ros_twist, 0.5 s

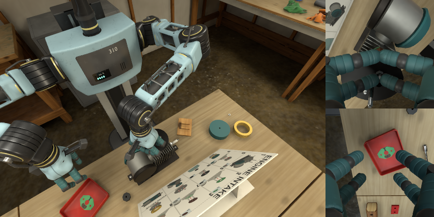R 411 -266 216, 0 0 -100, 100 0 0, 41, tips 18 -29 131, 19 29 131, -19 28 131, -19 -29 131. L 456 -31 180, 0 1 -100, -84 -54 -1, 0, tips 19 6 109, 19 -6 108, -19 -8 109, -19 8 109. Base. Camera 706 -87 723, -54 28 -79, 54 84 -7

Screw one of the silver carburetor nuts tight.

right_twist: {linear: {x: 0.000, y: 0.000, z: 0.000}, angular: {x: 0.00, y: 0.00, z: 0.00}}
right_gripper: {position: 0.042}
right_thumb: {thumb_x: 0.000, thumb_y: 0.000, thumb_z: 0.000}
right_index: {index_x: 0.000, index_y: 0.000, index_z: 0.000}
right_middle: {middle_x: 0.000, middle_y: 0.000, middle_z: 0.000}
right_ring: {ring_x: 0.000, ring_y: 0.000, ring_z: 0.000}
left_twist: {linear: {x: -0.033, y: 0.003, z: -0.001}, angular: {x: -0.01, y: 0.01, z: -1.81}}
left_gripper: {position: 0.000}
left_thumb: {thumb_x: 0.000, thumb_y: 0.002, thumb_z: 0.000}
left_index: {index_x: 0.000, index_y: -0.004, index_z: 0.004}
left_middle: {middle_x: 0.000, middle_y: -0.002, middle_z: 0.002}
left_ring: {ring_x: 0.000, ring_y: 0.004, ring_z: 0.002}
cmd_vel: {linear: {x: 0.000, y: 0.000}, angular: {z: 0.000}}
